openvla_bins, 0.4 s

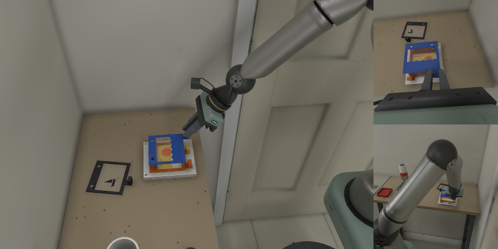R 2 18 971, -61 60 51, -9 -70 71, 15. Base. Camera 773, 0 -71 -70

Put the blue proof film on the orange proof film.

128 135 136 128 128 128 2 128 128 128
